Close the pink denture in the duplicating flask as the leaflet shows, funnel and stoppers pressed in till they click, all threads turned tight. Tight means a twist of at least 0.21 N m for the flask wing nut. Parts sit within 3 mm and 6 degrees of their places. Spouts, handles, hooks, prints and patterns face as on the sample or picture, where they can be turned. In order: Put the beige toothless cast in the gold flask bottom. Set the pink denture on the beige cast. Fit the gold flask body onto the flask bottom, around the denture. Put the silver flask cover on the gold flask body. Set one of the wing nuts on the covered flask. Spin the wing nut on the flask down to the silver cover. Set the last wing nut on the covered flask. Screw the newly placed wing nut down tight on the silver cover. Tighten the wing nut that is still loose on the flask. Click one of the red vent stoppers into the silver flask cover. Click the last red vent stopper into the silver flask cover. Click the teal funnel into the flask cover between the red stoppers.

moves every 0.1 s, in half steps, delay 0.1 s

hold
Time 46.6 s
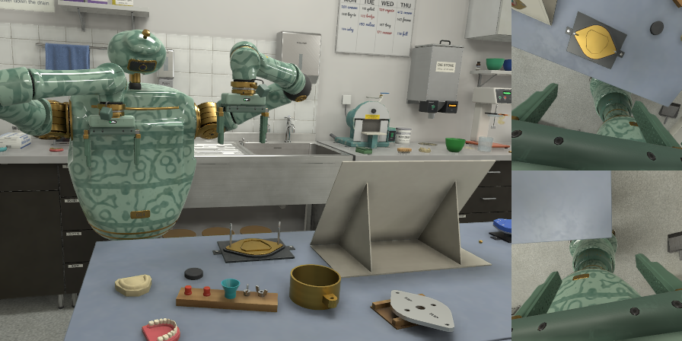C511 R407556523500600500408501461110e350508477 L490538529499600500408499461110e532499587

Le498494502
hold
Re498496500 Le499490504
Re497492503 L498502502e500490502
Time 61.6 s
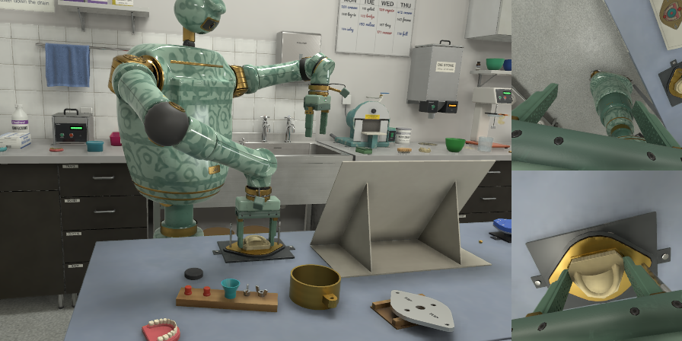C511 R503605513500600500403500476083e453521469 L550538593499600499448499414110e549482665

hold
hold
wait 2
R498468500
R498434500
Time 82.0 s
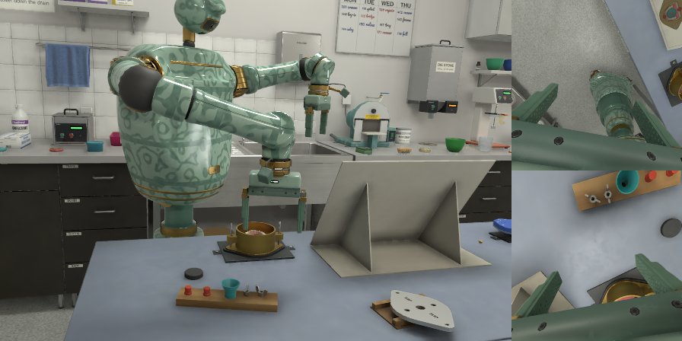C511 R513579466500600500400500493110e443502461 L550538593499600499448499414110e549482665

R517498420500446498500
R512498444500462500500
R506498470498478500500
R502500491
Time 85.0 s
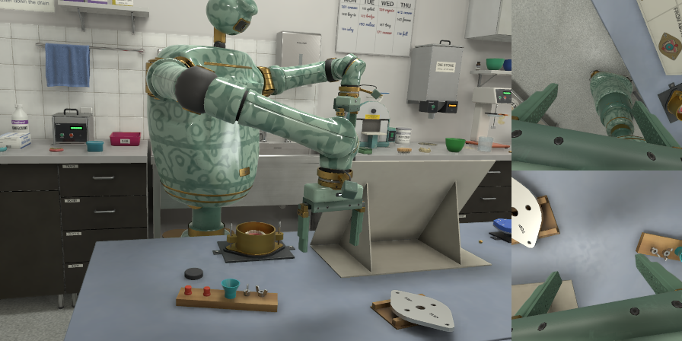C511 R543580449500600500407500464110e476502458 L577538589499600499448499414110e578482662

B528513500
B528513500
B528512500
B527512500
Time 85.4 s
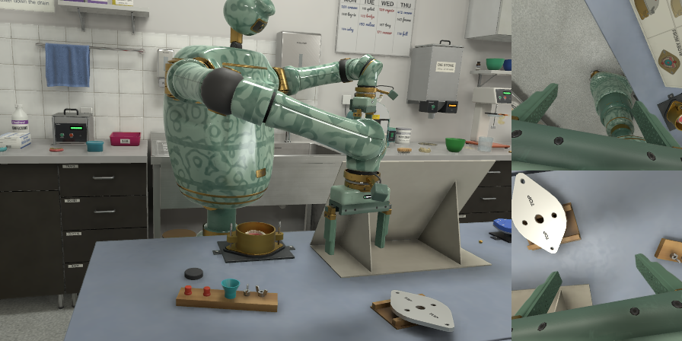C511 R556580448500600500407500464110e489502457 L590538588499600499448499414110e591482660

B527512500
B526511500
B524510500
B522510500
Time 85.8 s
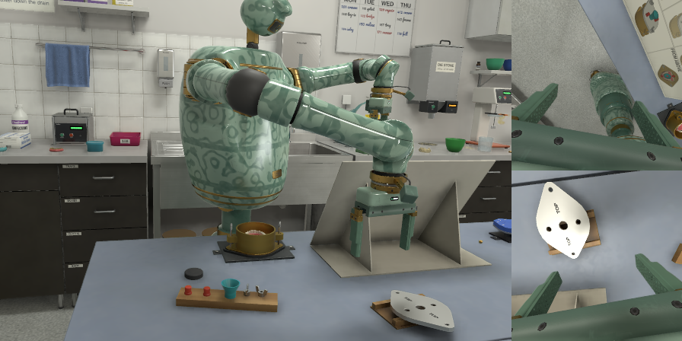C511 R568580446500600500407500464110e500502455 L602538586499600499448499414110e603482659

B520509500
R498498500 B518508500
B516507500
B514507500
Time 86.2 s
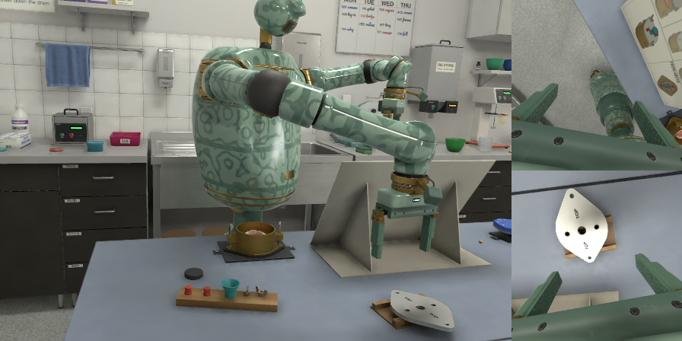C511 R577580445500600500407500464110e509502454 L611538585499600499448499414110e611482658

B511505500
B509504500
B506503500
hold
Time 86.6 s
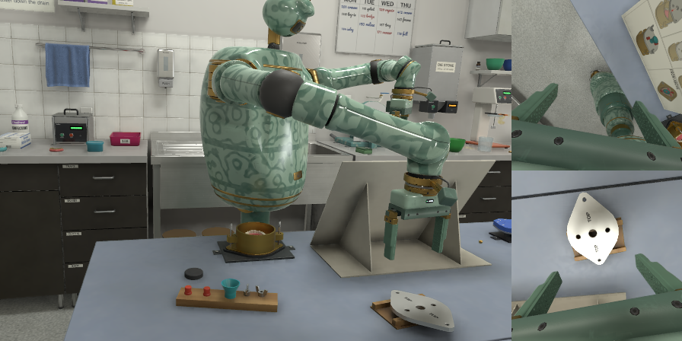C511 R582580444500600500407500464110e513502454 L616538584499600499448499414110e616482657

hold
hold
hold
hold
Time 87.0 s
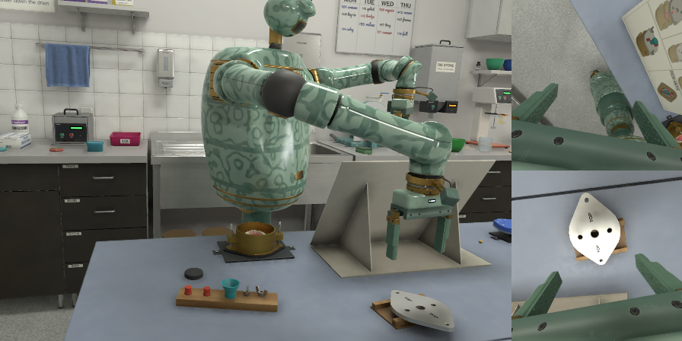C511 R582579445500600500407500464110e513502454 L616538585499600499448499414110e616482657

hold
hold
hold
R497534497
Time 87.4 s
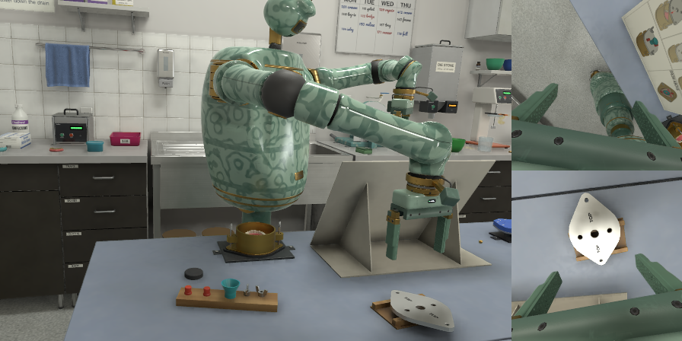C511 R582580445500600500407500464110e513502454 L616538585499600499448499414110e616482657

R495570495
R495588497
R498578498
R498548500
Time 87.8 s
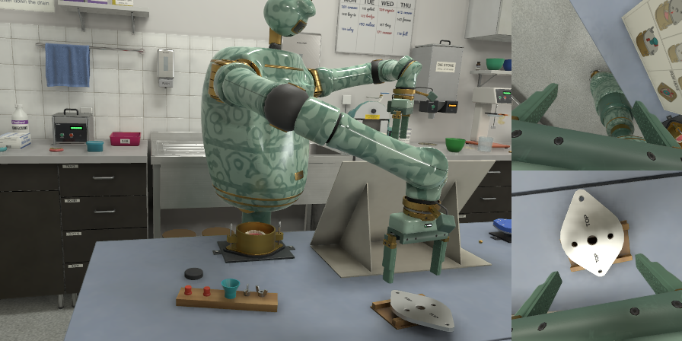C511 R581595444499600500407499464110e516511456 L616538584499600499448499414110e616482657

hold
R500500500
hold
R500502498
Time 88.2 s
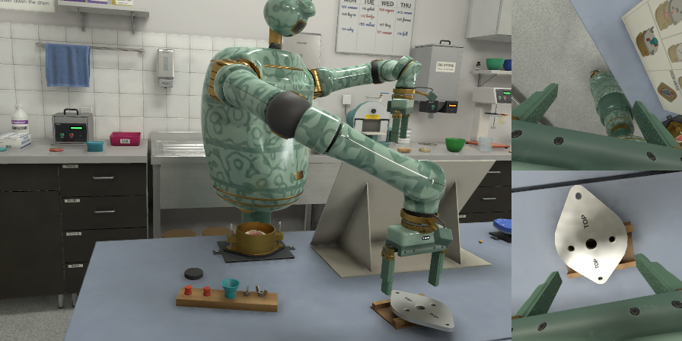C511 R581598444500600500407500464110e516512457 L616538585499600499448499414110e616482657

R500520500496502499500
R502540502491502498500
R500544502
R502534498496500499500
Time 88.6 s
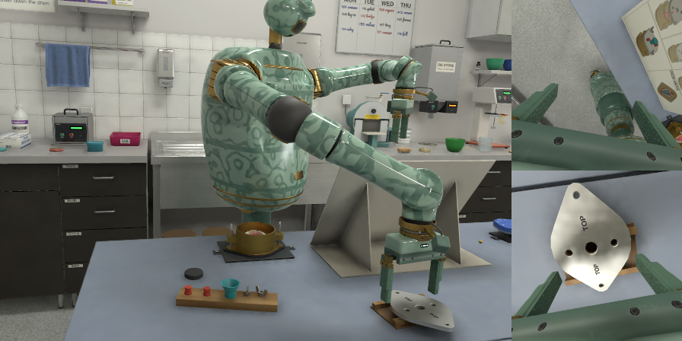C511 R581604444501600496407499464110e517516458 L616538585499600499448499414110e616482657

R503522493
R504510491
R503504493
hold
